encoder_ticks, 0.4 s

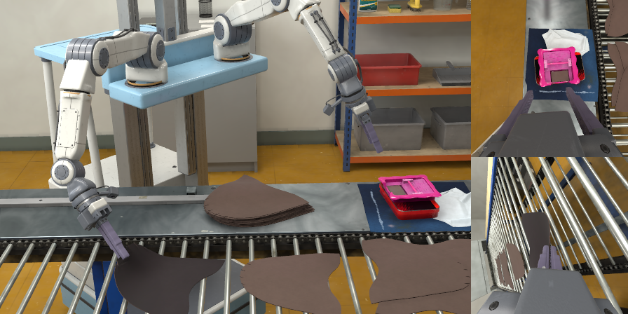R joints 61 73 81 86 42 -53, 687 -591 65, 72 7 -69, -69 -7 -72, 2. L joints -10 58 75 -33 38 85, 880 158 174, 30 29 -91, 76 -65 4, 68. Torso joints 818. Camera 1839 -1310 889, -66 63 -40, 70 71 -3
2745,2879,2971,3025,2525,1446,2,1930,2702,2897,1672,2477,3013,68,818

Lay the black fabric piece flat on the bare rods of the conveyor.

2799,2938,2887,2932,2549,1485,0,1930,2703,2896,1671,2478,3014,68,818
